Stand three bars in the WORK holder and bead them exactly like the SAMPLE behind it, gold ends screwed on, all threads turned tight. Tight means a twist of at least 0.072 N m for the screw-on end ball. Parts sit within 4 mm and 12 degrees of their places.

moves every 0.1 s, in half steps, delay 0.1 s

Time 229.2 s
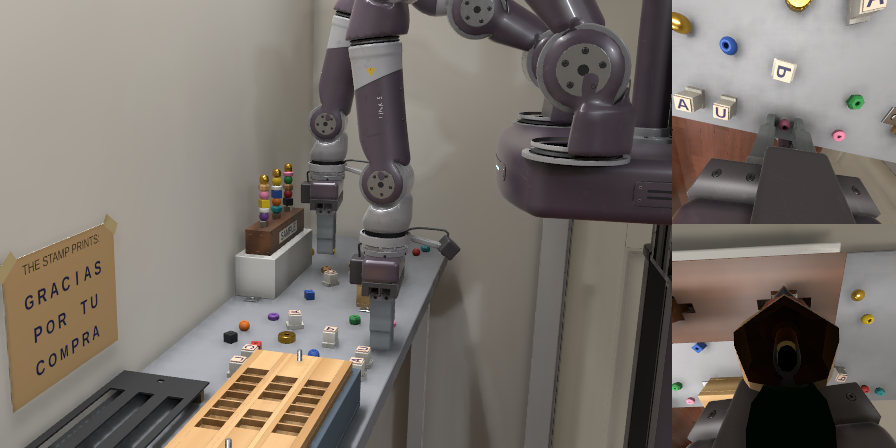C514 R499601594500600500512500599027e523479591 L520612507500600500519500598022e520485507

hold
hold
L502498500500500500495
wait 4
L502482500
L502460500
L503434506
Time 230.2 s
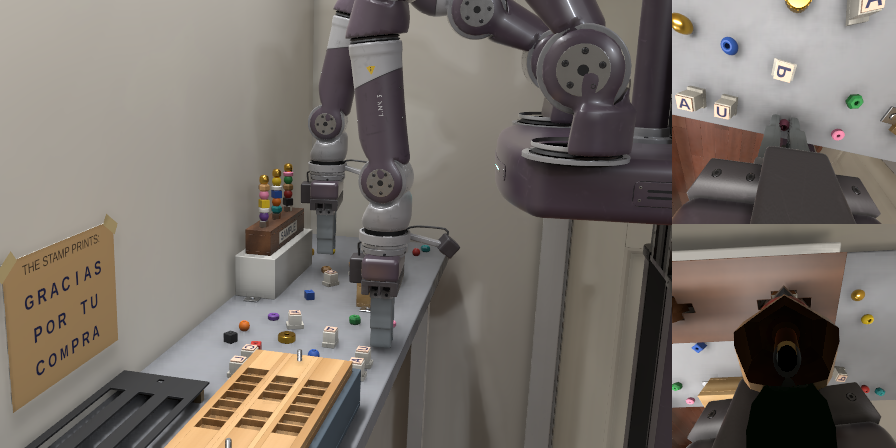C514 R499601594500600500512500599027e523479591 L520610507500600500519500598015e521483507

Re500502498 L504414512500502500500e529418502
L503406520500504500500e543416503
L503408532500506498500
L503412546500508498500
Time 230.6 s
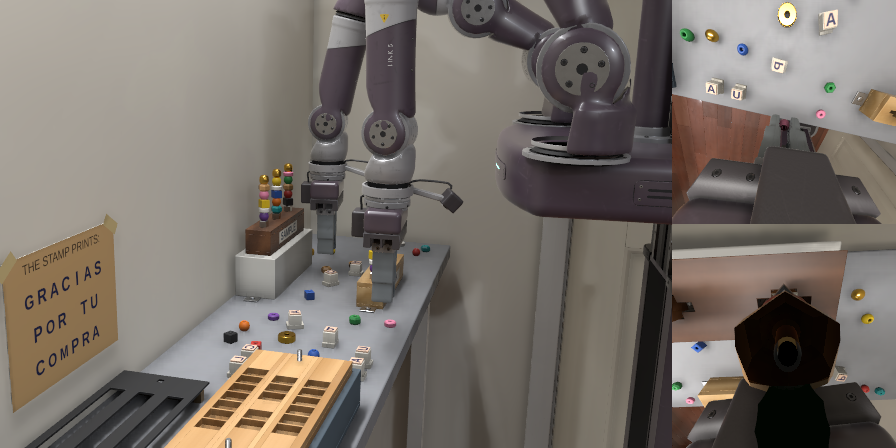C514 R499601594500600500512500599027e523479591 L520593510499600500520500598015e529466507

L501420559500508498500
L501432573502510498500
L503444583502512498500
L502460591502514500500
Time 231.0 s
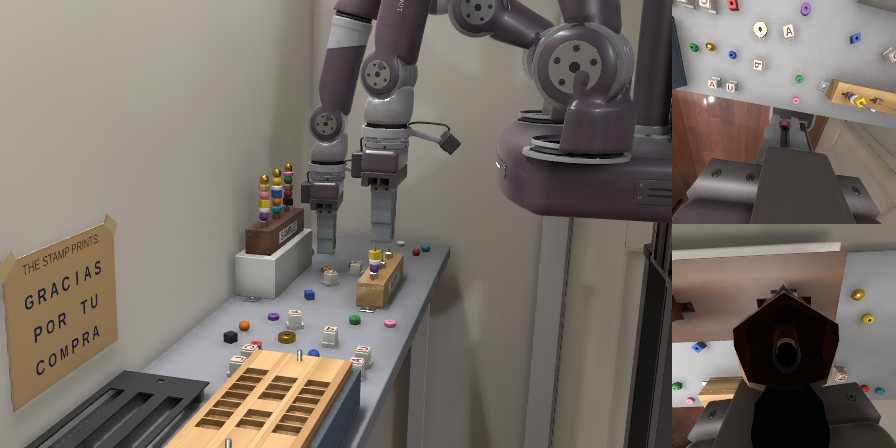C514 R499601594500600500512500599027e523479591 L520576522500600500526500597015e542453510

L503474597502516500500
L503490597502516498500
L502502591502514498500
L501510571502510500500
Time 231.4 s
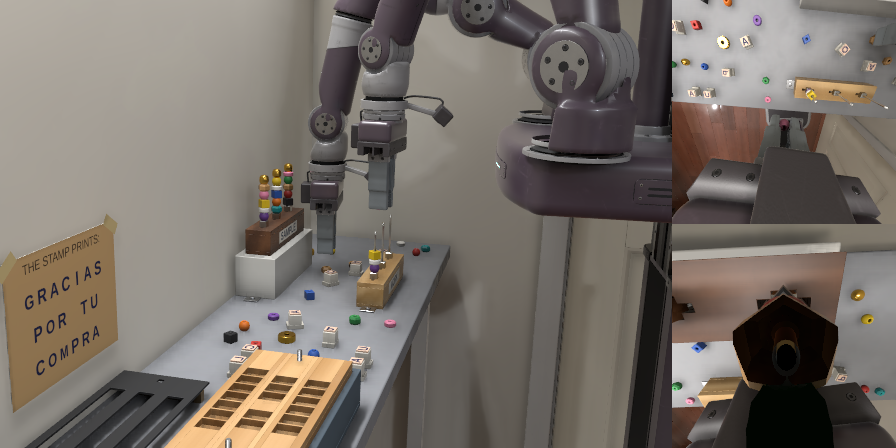C514 R499601594500600500512500599027e523479591 L520570542500600499537501593015e546452519

L501516546502508502500
L504516526
L504512512502502500500
L501510504
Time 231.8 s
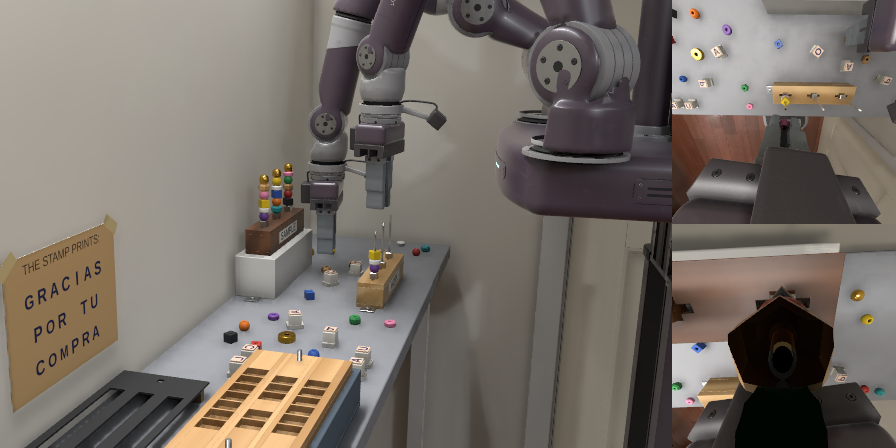C514 R499601594500600500512500599027e523479591 L520573554500600499542501591015e545457526

L500508502
L502506500
L502506498
L502504498
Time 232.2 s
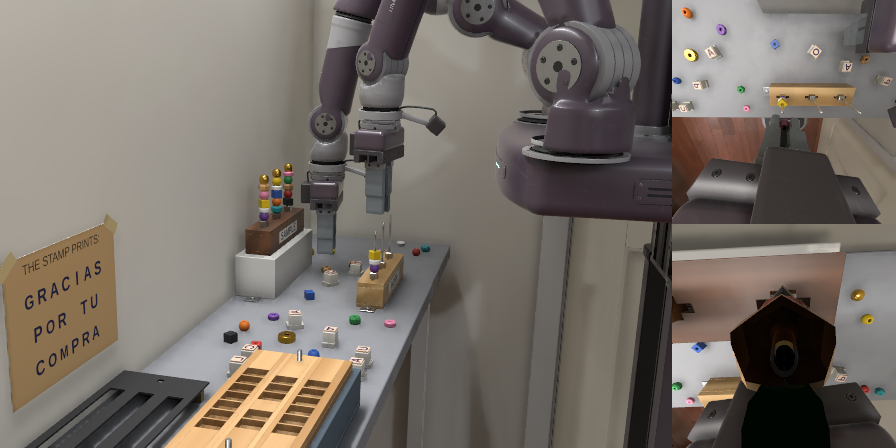C514 R499601594500600500512500599027e523479591 L519575554500600500542500591015e544458527

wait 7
L502498498
hold
hold
L501510496
R502500500 L499522494
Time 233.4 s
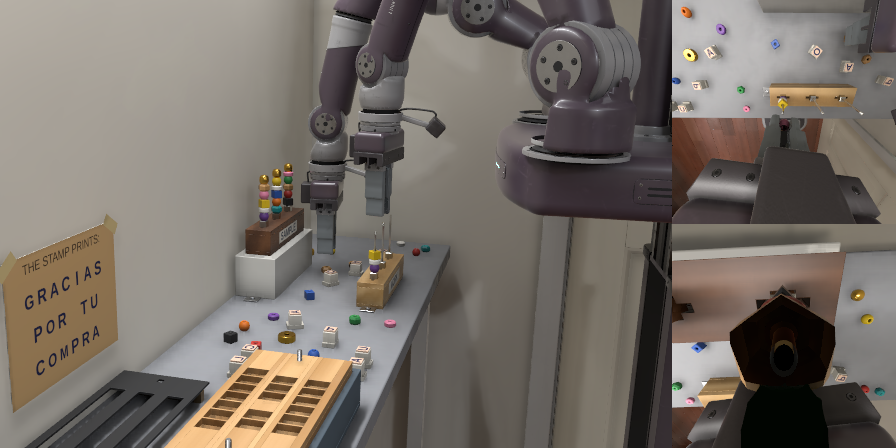C514 R499601594500600500512500599027e523479591 L519576554500600500542500591015e544459527

R502514500 L499526496
R500528502 L502526498
R502538502502500500500 L502528500
R504540499 L502530500
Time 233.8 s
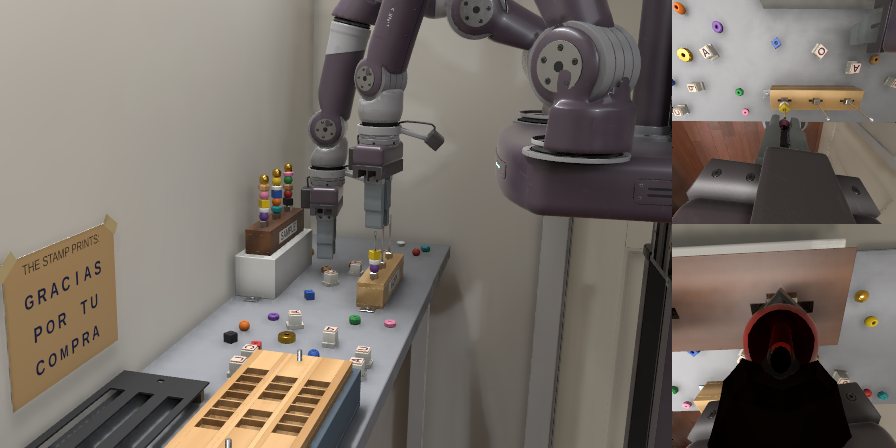C514 R499606595500600500512500599027e521484592 L519582554500600500542500591015e541463530

R502528498 L502530498
R502514498500500500486 L502528498
R502506498 L502520500
L502512500
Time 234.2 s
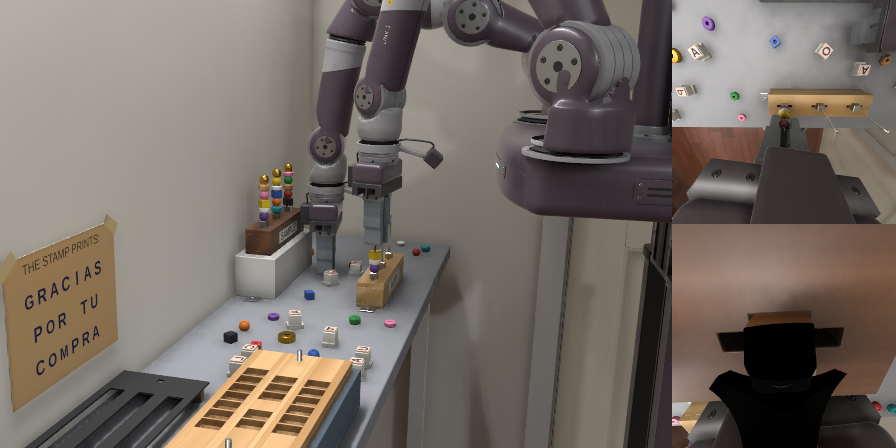C514 R499611595501600500512500599025e519488592 L519588554500600500542500591015e539467532

hold
hold
R502500500500500502495 L502498498
hold
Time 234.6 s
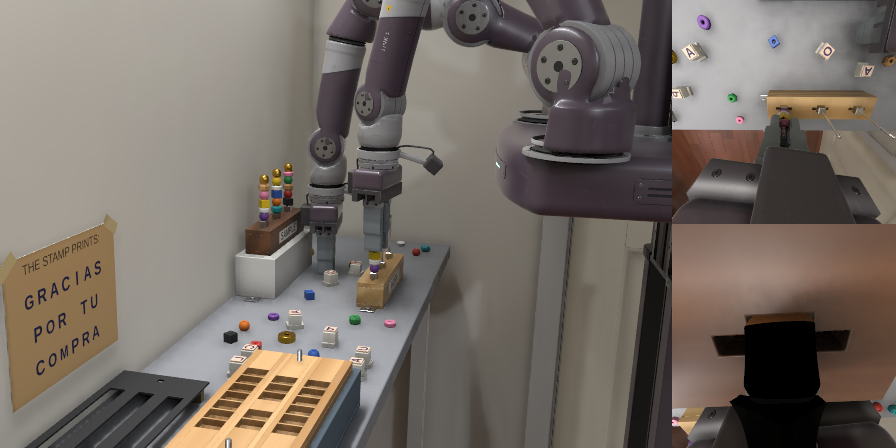C514 R499612595501600500512500599017e519488592 L519590554500600500542500591015e539469533

hold
hold
L502498500500500500512
hold
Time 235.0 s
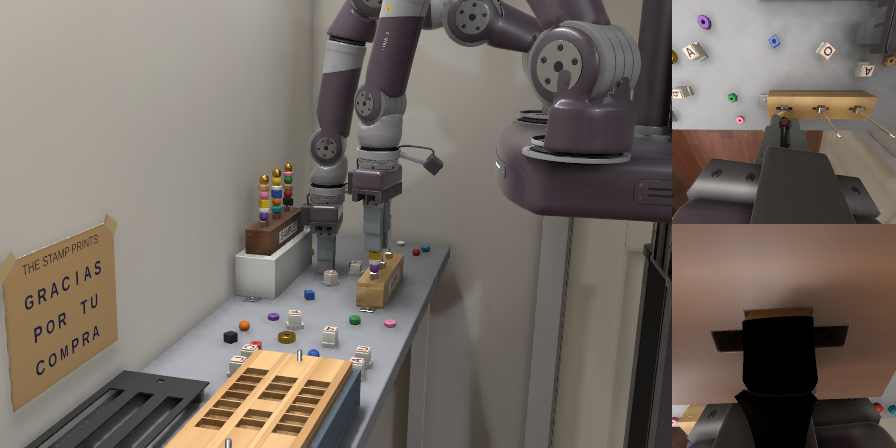C514 R499612595500600500512500599017e519488592 L519590554500600500542500591017e539469533

hold
hold
L500488498
L502468498
L499454496
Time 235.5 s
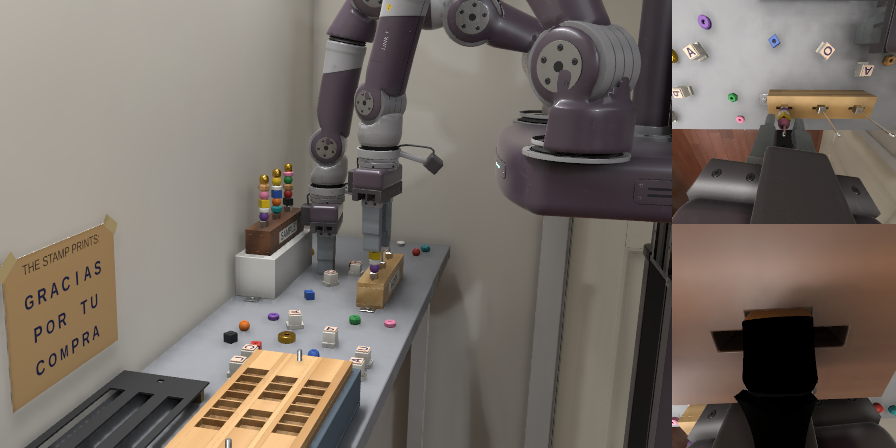C514 R499612595500600500512500599017e519488592 L519589554500600500542500591027e539468533

L493448493
R502488498 L473456480
R502470498 L443472460
R501444496 L421488445
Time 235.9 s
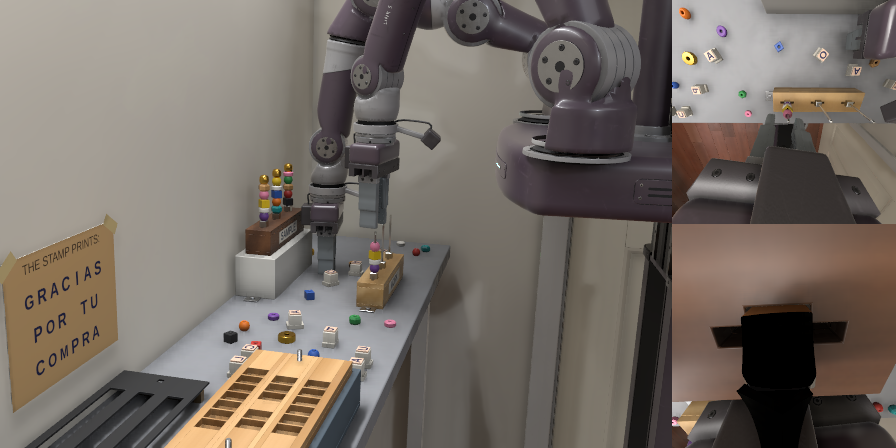C514 R499611595500600500512500599017e519487592 L516579552500600500542500591027e541461527

R504416487500502498500 L413502437
R512402476500502498500 L413510437
R520402462500502498500 L415516436
R529412449500502498500 L418526438
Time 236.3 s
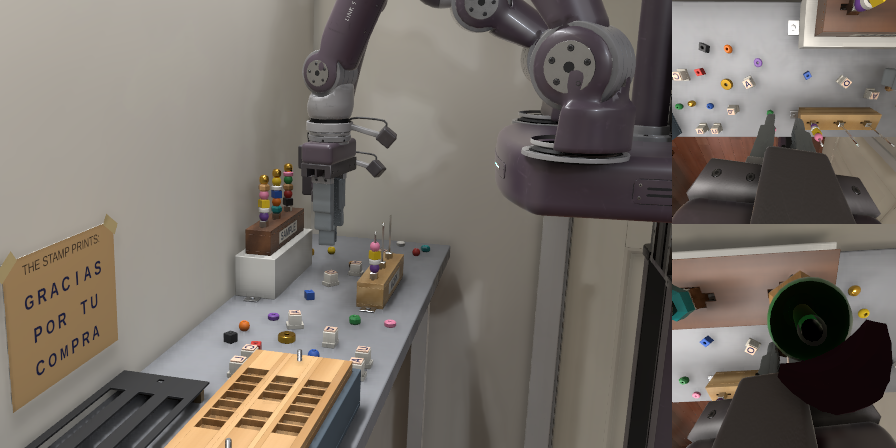C514 R500595592499600500512500599017e526472589 L498579539501600501542499591027e531463519

R533422438500504498500 L416534440
R535434428500504498500 L420544444
R542446419500504498500 L427556447
R545460412498506500500 L441562459
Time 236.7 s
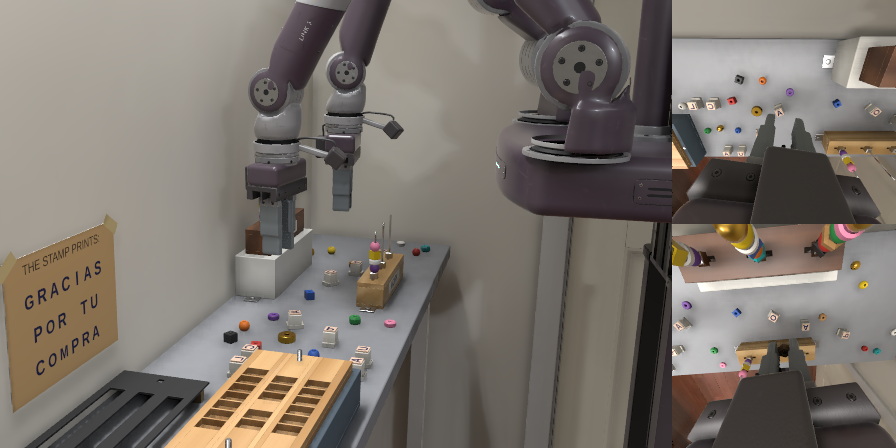C514 R506577579500600501515499599017e537457580 L480586526501600500542499591027e518472512

R547474410498506498500 L461560472
R542488421498504498500 L481548485
R535500440498504498500 L493532495
R524508460 L498520500
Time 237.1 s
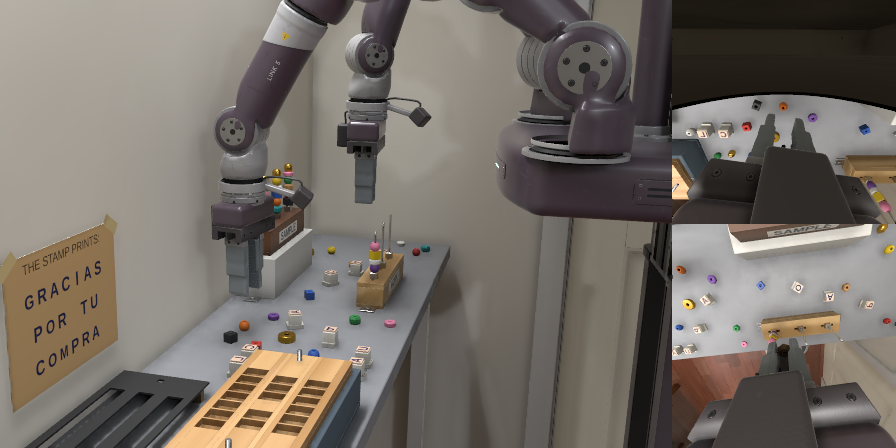C514 R515571560500600501519499598017e546452569 L470598519501600500542499591027e510485509

R512512476 L500510500
R506512489500500500500 L502504500
R503510495 L502502502
R504508499
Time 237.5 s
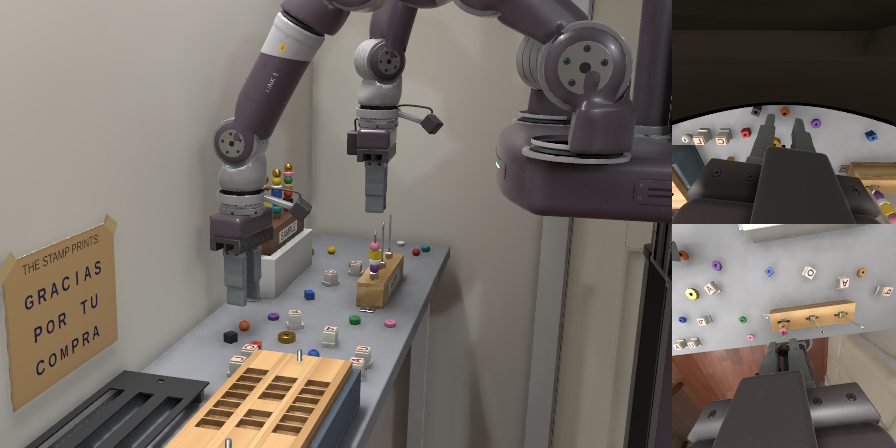C514 R519574554500600500520499598017e545453564 L470601519500600500542500591027e509487509

R502506500
R502504500
R502502502 L502498500
hold
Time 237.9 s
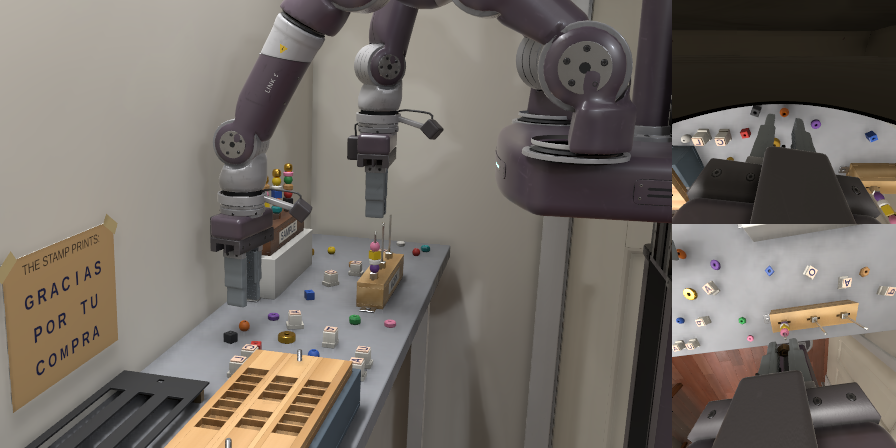C514 R519575554500600500520500598017e544454564 L470602519500600500542500591027e509487509

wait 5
L502498502
hold
L502498502
hold
hold
R502510500
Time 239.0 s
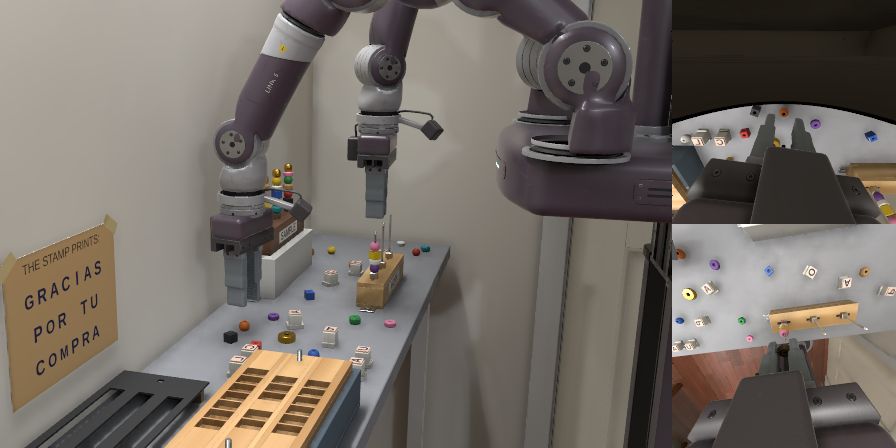C514 R519576554500600500520500598017e544454564 L470602519500600500542500591027e509487509

R504522501
R504526501
R502526502
R502526502
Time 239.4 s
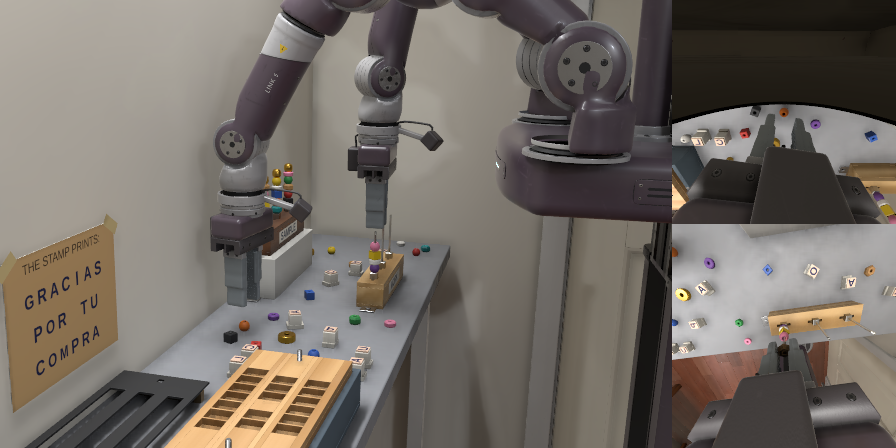C514 R519581554501600501520499598017e541458562 L470602519500600500542500591027e509487509

R502524500
R502518500
R502510500
R502504502
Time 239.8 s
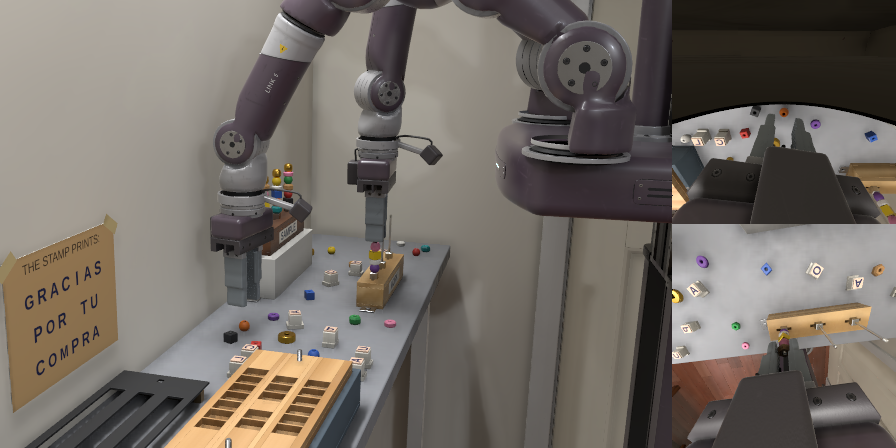C514 R519586554500600500520499598017e538462561 L470602519500600500542500591027e509487509

hold
hold
R502500500500500500510
hold
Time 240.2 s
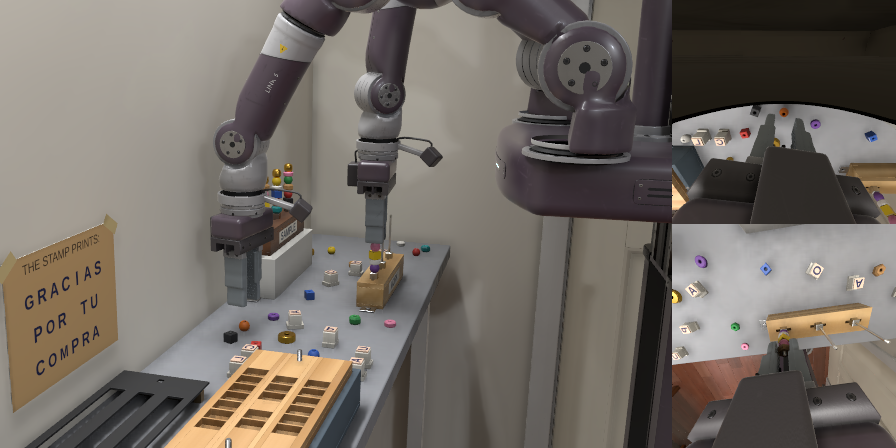C514 R519586554500600500520500598019e538462561 L470602519500600500542500591027e509487509

R502498500
hold
R502494502
R502480502
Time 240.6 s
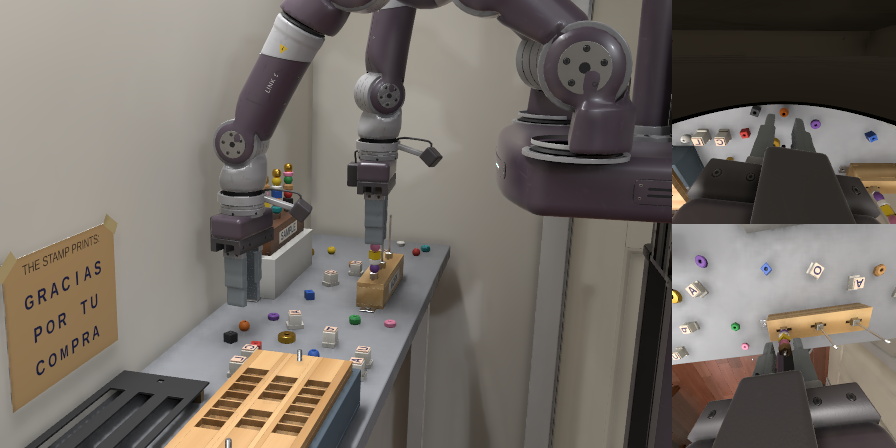C514 R519586554500600500520500598027e538462561 L470602519500600500542500591027e509487509

R503462504
R512450524
R520448552500502500500
R530462576
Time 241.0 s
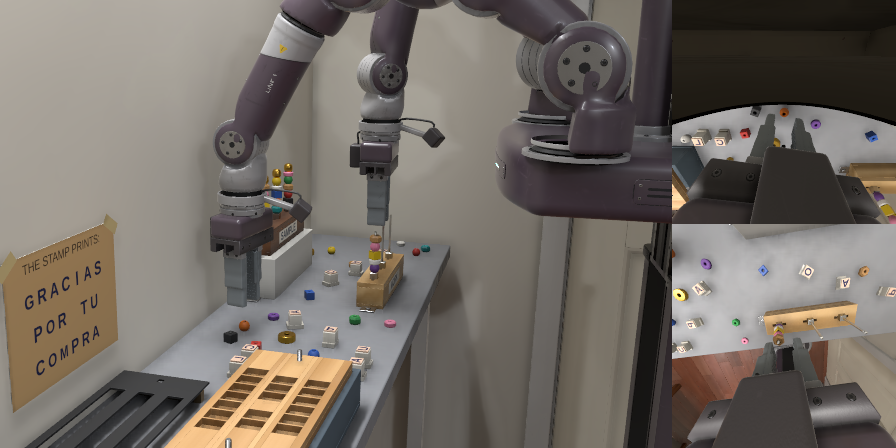C514 R520577558500600500520500598027e542456564 L470602519500600500542500591027e509487509

R536480592500502500500
R539494597500502500500e516486566
R538502599500502500500
R540508599
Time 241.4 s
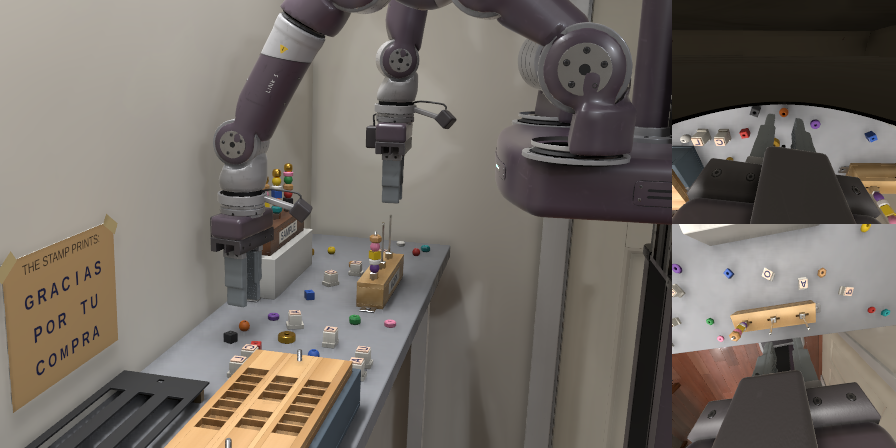C514 R528574578500600499522501598027e548450578 L470602519500600500542500591027e509487509

R540512599502502500500
R540516599502504500500
R539520597
R539528597
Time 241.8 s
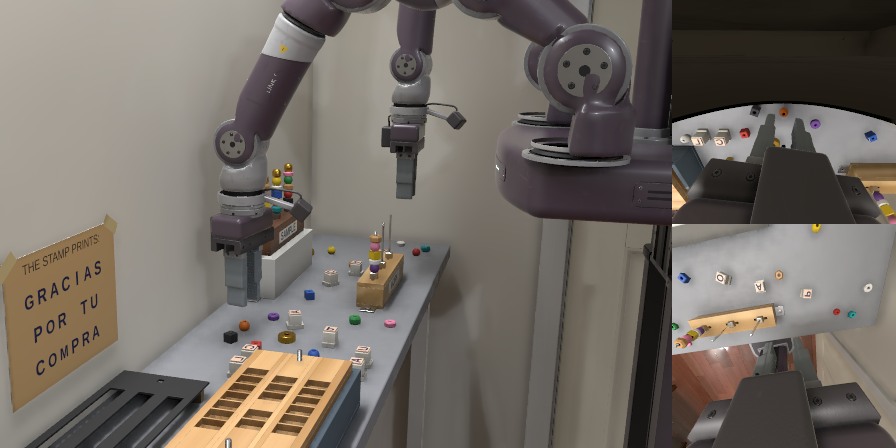C514 R535577600500600499524501597027e549451594 L470602519500600500542500591027e509487509

R537532595500502500500
R537536593
R532538592
R528546587500502500500
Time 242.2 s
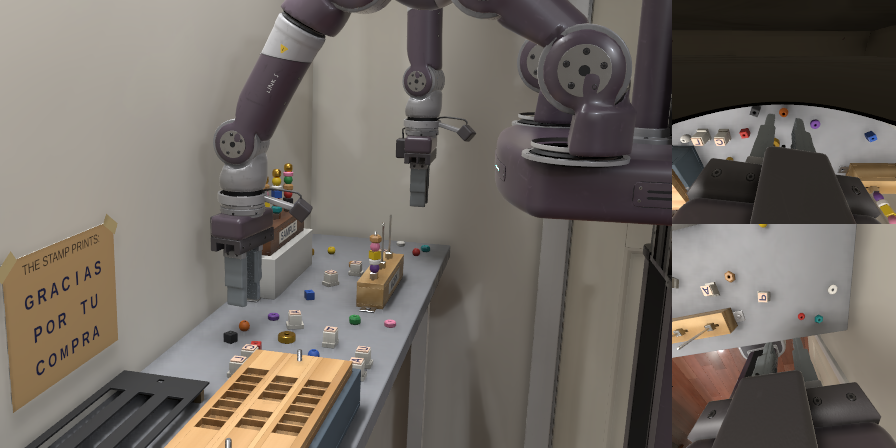C514 R544585620500600499525501597027e549457614 L470602519500600500542500591027e509487509

R524552579
R517550558502502502500
R510544537
R505532517
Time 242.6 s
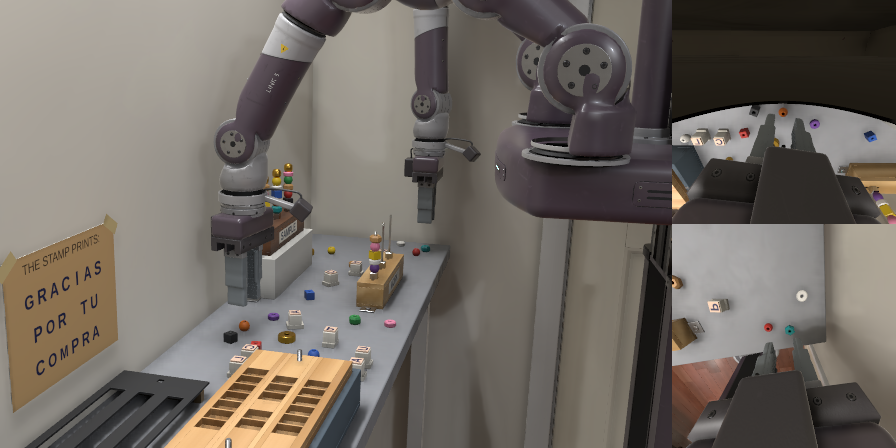C514 R549597635499600499526501597027e552469631 L470601519500600500542500591027e509487509

R503520506
R500510500 L502498498
R500506500
Re516506473
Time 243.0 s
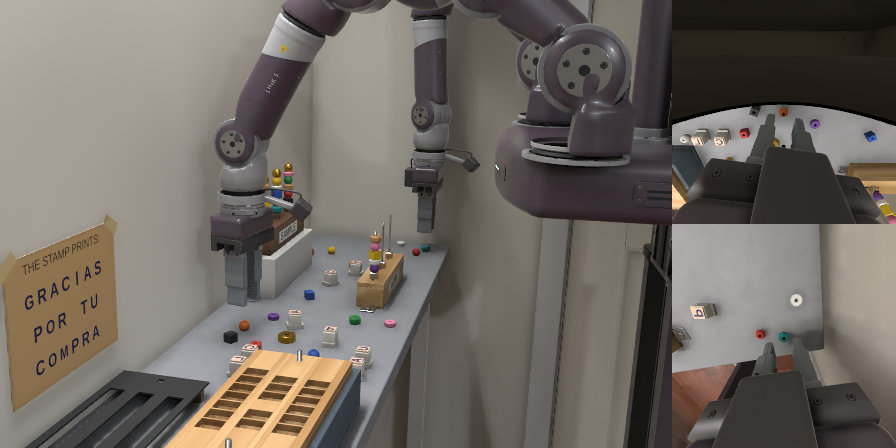C514 R549601637500600500526501597027e552474634 L470601519500600500542500591027e509487509

Re518504471
R502498498e518502471
Re518502471
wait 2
R503512495500504498500
R503528495502506498500
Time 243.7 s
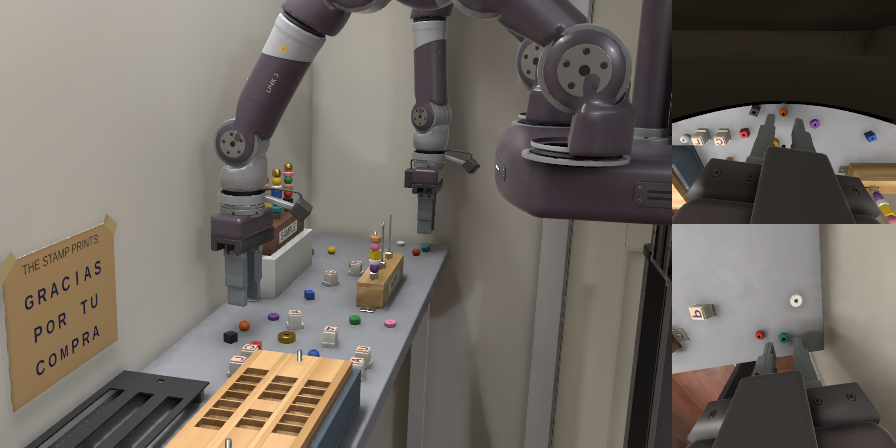C514 R549602637500600500526500596027e551476635 L470601519500600500542500591027e509487509

R502538498
R502538498500502500500
R504528497
R502516498
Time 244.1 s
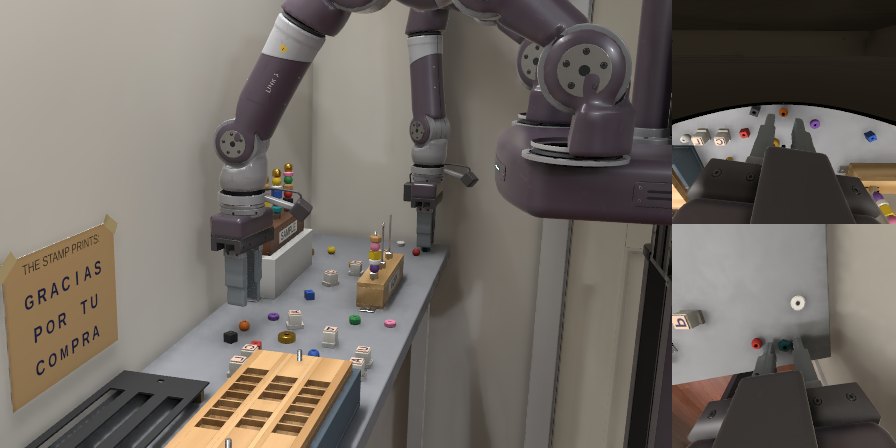C514 R549610636501600500529500596027e549483637 L470601519500600500542500591027e509487509

hold
hold
R502498498500500500486
hold
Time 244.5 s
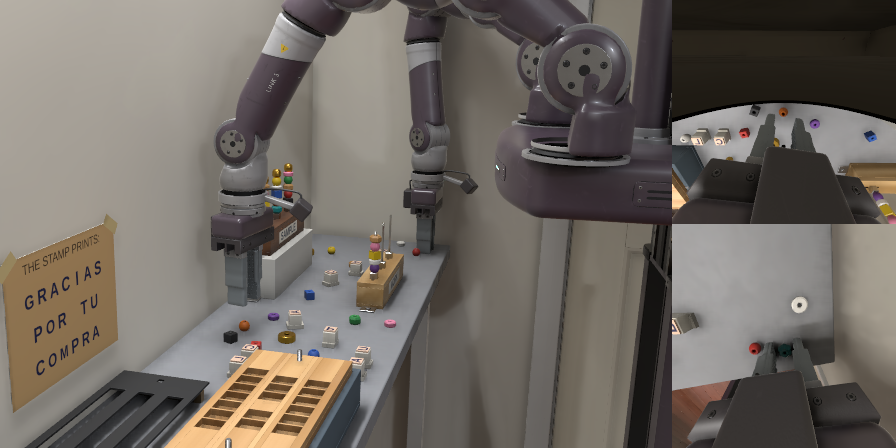C514 R549612636501600500529500596027e548485637 L470601519500600500542500591027e509487509

hold
hold
R502498500500500502495
hold
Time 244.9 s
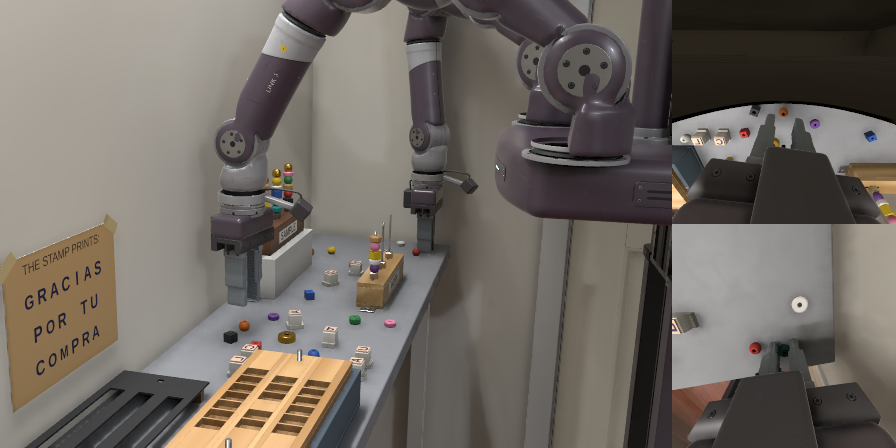C514 R549612636500600500529500596017e548485638 L470601519500600500542500591027e509487509

hold
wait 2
R500498498
hold
hold
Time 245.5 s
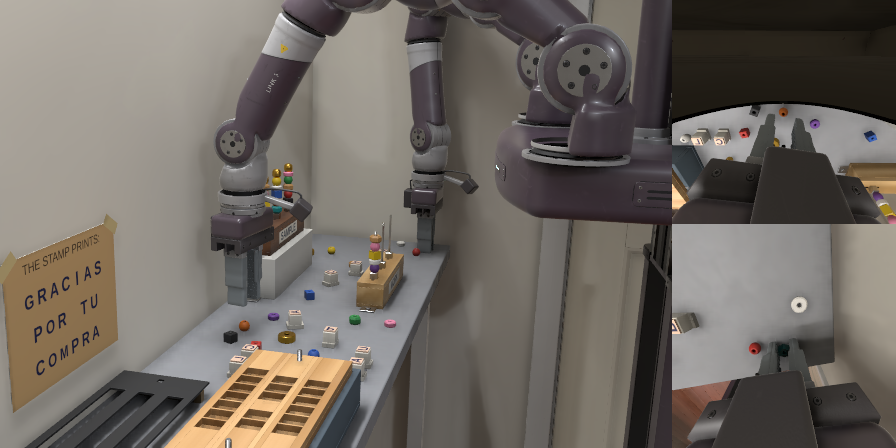C514 R549612636500600500529500596017e548485638 L470601519500600500542500591027e509487509

R502498498
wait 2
R502478498
R499456496
R496430486
R492410473500498498500
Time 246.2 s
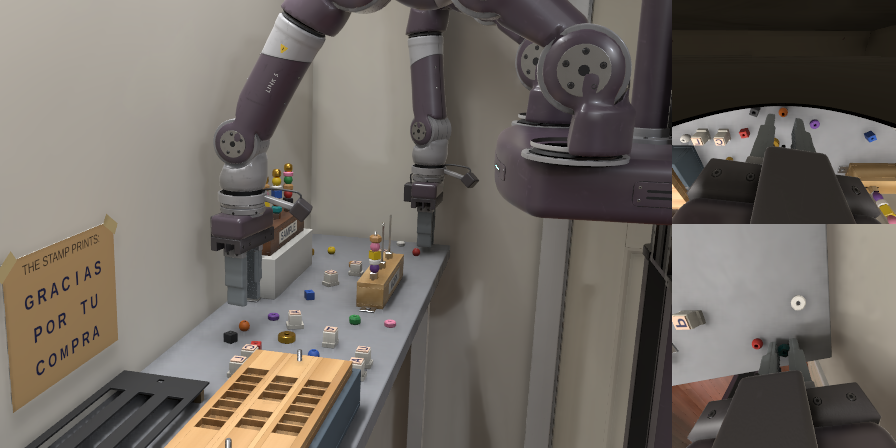C514 R549605636500600500529500596017e550476634 L470601519500600500542500591027e509487509

R485408456
R479416441500498500500
R473426431500498500500e511436411 Le498502500
R470436424500496498500e510446409
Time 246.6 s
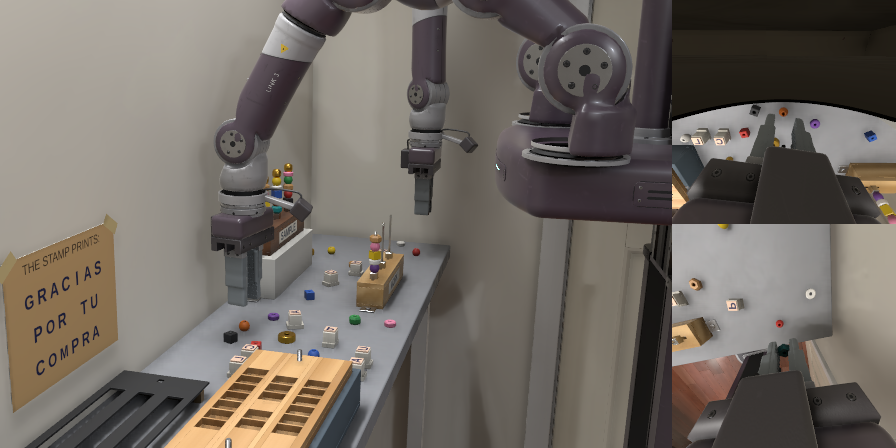C514 R545587625500600501528500596017e552459617 L470601519500600500542500591027e509487509

R469446416500496498500e505456412
R466456410500496500500e499464417
R465466404498496500500e498474421
R465472402498496500500e497480428
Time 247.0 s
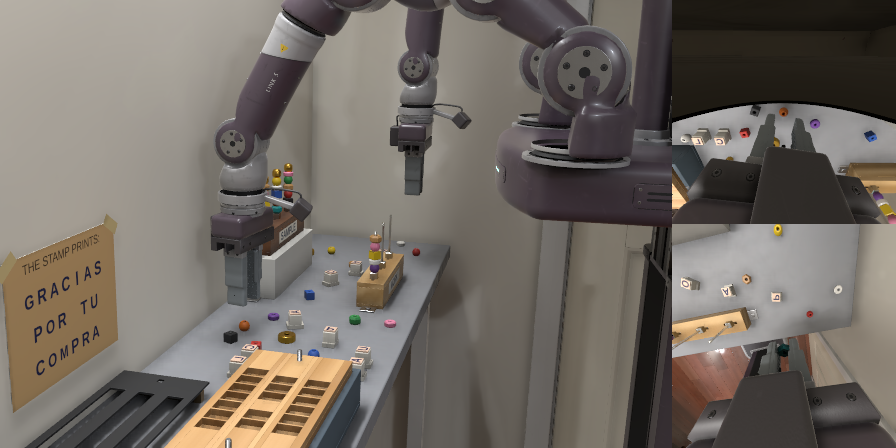C514 R537575607500600502525498597017e553450597 L470601519500600500542500591027e509487509

R465480402e496488432
R462486401496496501500e492496436
R463492403496496501500e489502441
R466498408498496500500e486506446
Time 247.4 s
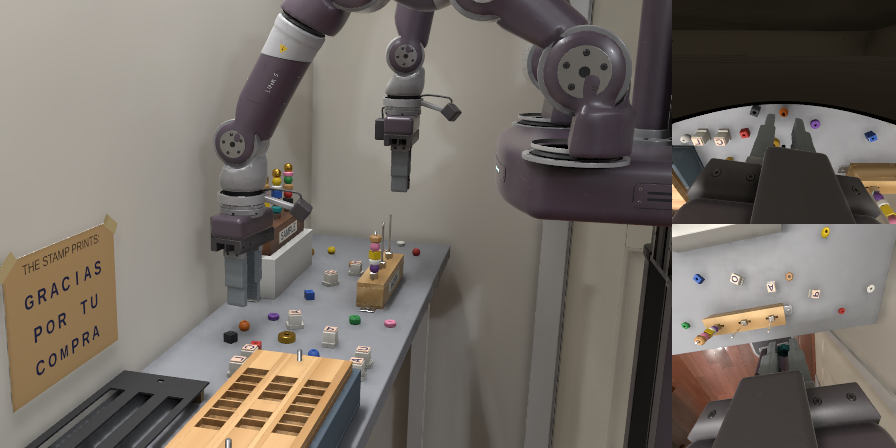C514 R530572588500600501522499597017e553449586 L470602519500600500542500591027e509487509

R472504425e483510456
R482508446498498500500e483512470
R489510467e485512482
R495510483e489510492
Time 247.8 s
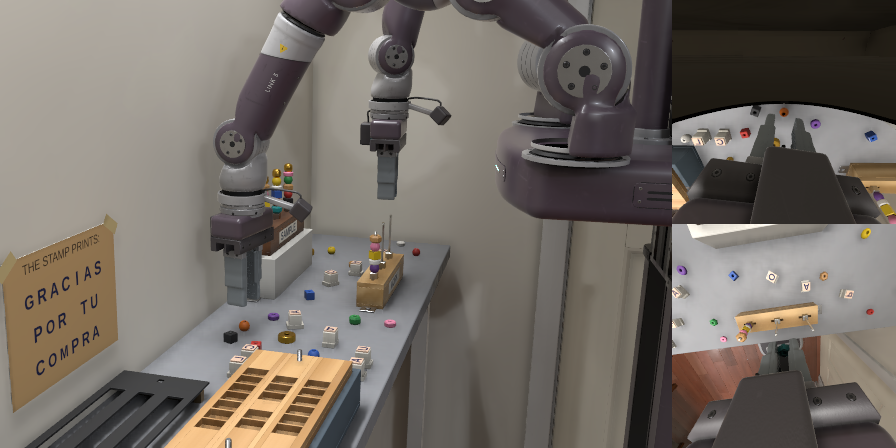C514 R524572572500600501520499598017e550450576 L470601519500600500542500591027e509487509

R499510492e490508498
R500508498e490508500
R500506500e492506499
R502506500e494504501
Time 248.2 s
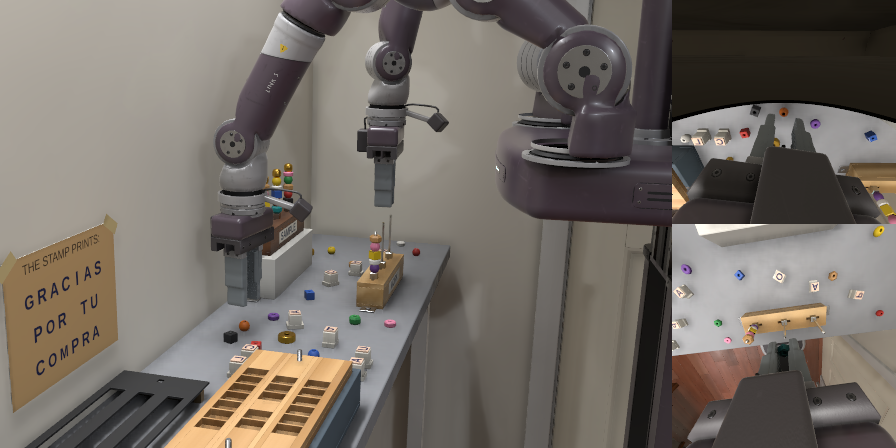C514 R523575570500600500520500598017e548452574 L470601519500600500542500591027e509487509

Re496504501
hold
R502500500
hold
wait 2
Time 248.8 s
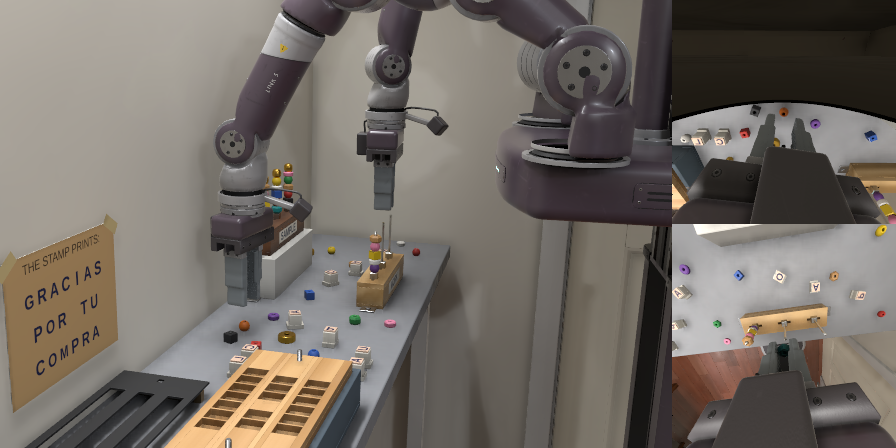C514 R523576570500600500520500598017e547453574 L470601519500600500542500591027e509487509

hold
hold
R504498501
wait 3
R502510502
R503522504 L502500500
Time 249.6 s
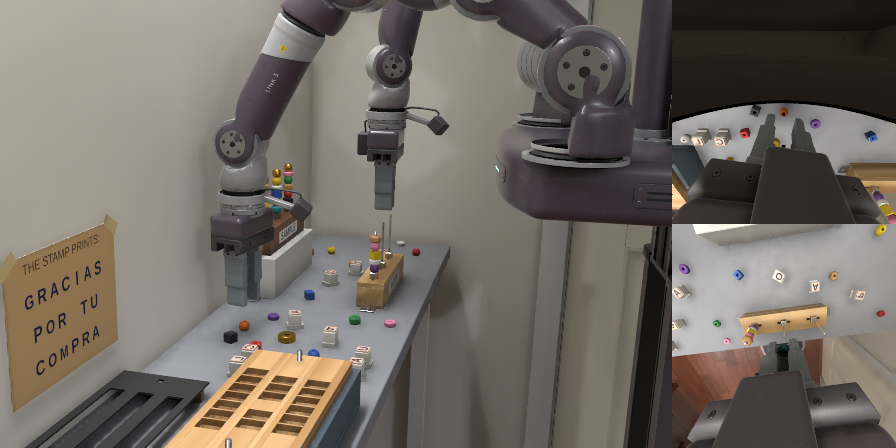C514 R523576570500600500520500598017e547453574 L470601519500600500542500591027e509487509

R503526504 L502508500
R502528502 L502516500500500502500
R502534500 L502528500
R502540500 L502536500
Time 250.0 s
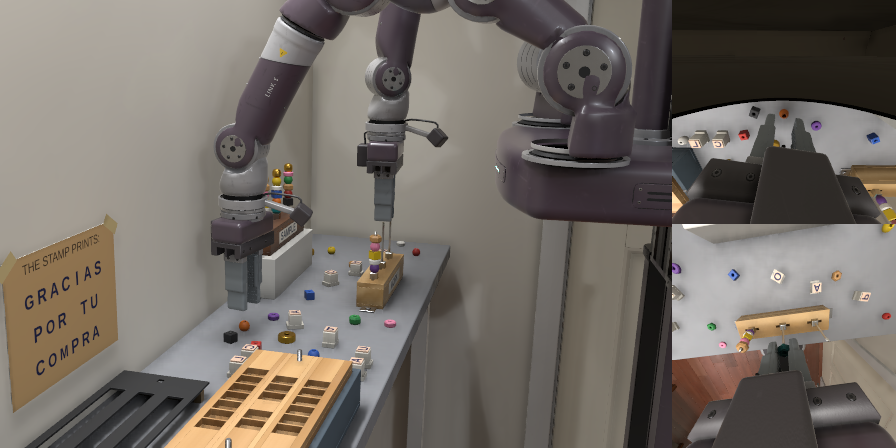C514 R523582571500600500520499598017e541459573 L470604519500600500542500591027e508490509

R502548500 L502534500
R502554500 L502524500
R504546501 L502514500
R504534501 L502508500500500500483
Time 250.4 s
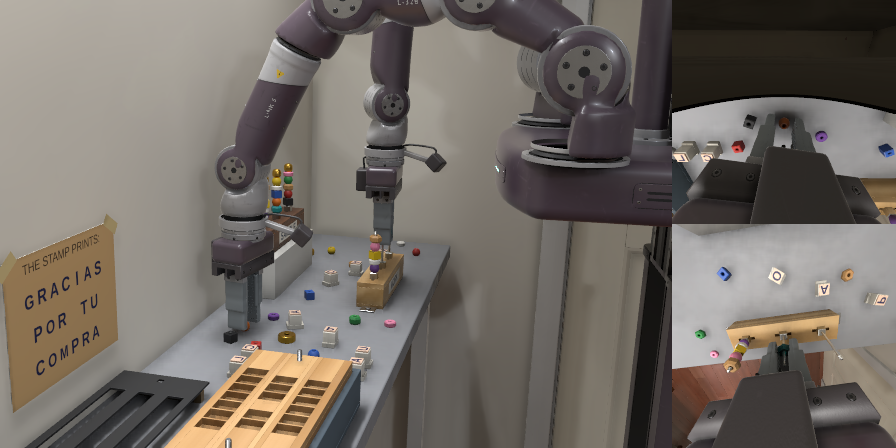C514 R523594571501600500520499598017e533469572 L470611519500600500542500591027e507495510

R502522500
R502512500
R502506500
hold
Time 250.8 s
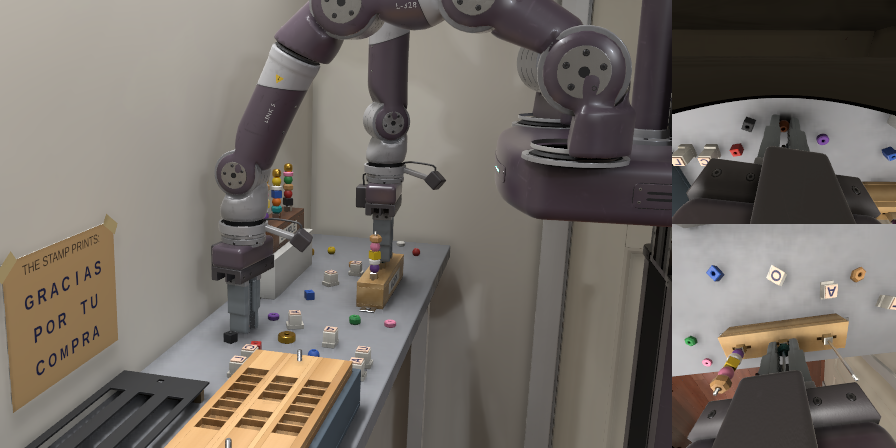C514 R523598571500600500520500598017e532472572 L470612519500600500542500591015e507496510

L502498502500500500494
L502498502500500500504
L502498500
hold
